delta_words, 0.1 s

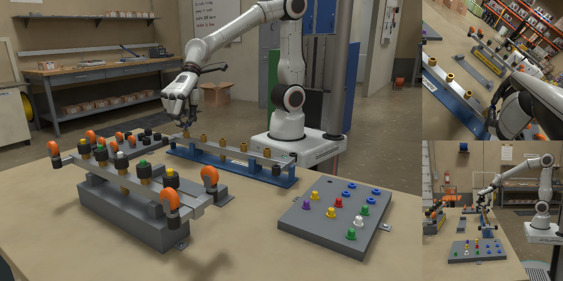R -103 299 992, -4 100 -9, -49 -9 -87, 3, tips 25 48 154, 26 81 157, 9 64 89, -14 60 80, -31 59 73. Base. Camera 402, -2 33 94, 100 5 0

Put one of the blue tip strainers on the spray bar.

R down 5 close 3t500508496i502491495m500500500r500500500l501500500 B500500500
